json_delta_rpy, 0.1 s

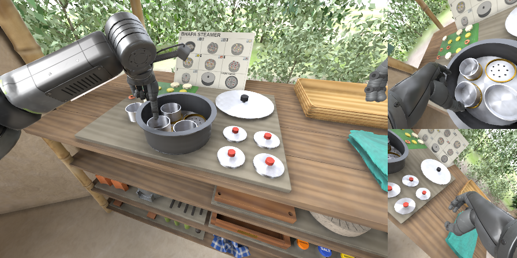R 455 -327 243, -1 0 -100, 100 0 -1, 33, tips 15 23 124, 23 71 125, 7 71 125, -10 40 66, -21 39 59. L 601 161 134, 0 0 -100, -94 -35 0, 61, tips 15 5 124, 15 -98 125, 6 -44 74, -10 -41 65, -22 -39 59. Base. Camera 192 4 380, 77 6 -63, 6 -100 -1

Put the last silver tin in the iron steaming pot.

{"right": {"grip": 0.35}, "left": {"position": {"x": 14.0, "y": 16.1, "z": 1.9}}}
